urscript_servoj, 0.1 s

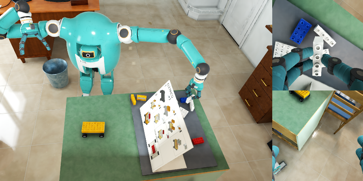R joints 45 84 32 141 -68 101 -69, 305 -260 1193, 57 29 -77, 68 -69 25, 126, tips 0 -75 146, 12 74 147, -12 74 147. L joints 58 102 -58 61 -72 83 17, 374 695 980, 2 0 -100, 76 65 2, 9, tips 0 13 145, 12 -13 146, -12 -13 146. Torso joints 468. Base. Camera 1227 301 1964, -66 3 -75, -4 100 8
servoj([0.7834, 1.4607, 0.5635, 2.4607, -1.1917, 1.7669, -1.2079]) # right
rq_move(0) # right
set_thumb([0.000, -0.075, 0.146]) # right
set_index([0.012, 0.074, 0.147]) # right
set_middle([-0.012, 0.074, 0.147]) # right
servoj([1.0053, 1.7758, -1.0076, 1.0671, -1.2513, 1.4530, 0.2912]) # left
rq_move(236) # left
set_thumb([0.000, 0.013, 0.145]) # left
set_index([0.012, -0.013, 0.146]) # left
set_middle([-0.012, -0.013, 0.146]) # left
set_torso([0.468])
set_base([0.000, 0.000, 0.0000])

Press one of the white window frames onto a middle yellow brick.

servoj([0.7815, 1.4581, 0.5687, 2.4614, -1.1904, 1.7702, -1.2077]) # right
servoj([1.0790, 1.7938, -0.9618, 1.1330, -1.3192, 1.4883, 0.3516]) # left
rq_move(255) # left
set_thumb([0.000, -0.013, 0.130]) # left
set_index([0.012, 0.009, 0.136]) # left
set_middle([-0.012, 0.009, 0.136]) # left
set_base([0.000, 0.000, 0.0001])
